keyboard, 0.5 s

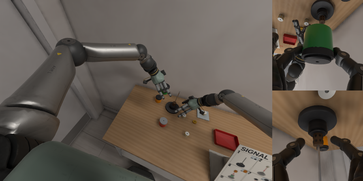R 362 678 460, -43 82 38, -66 1 -75, 48, tips 0 -34 145, 23 101 131, 0 32 146, -23 102 129. L 191 493 483, 58 82 -2, 4 -1 100, 51, tips 0 36 145, 23 -78 145, 0 -33 146, -23 -77 145. Base. Camera 777, 0 74 68, 100 0 0

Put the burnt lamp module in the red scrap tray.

R> a30 f10 w26 x18 thumb 0 7 0 index 0 -1 0 middle 0 -9 -1 ring 0 -2 2 L> x15
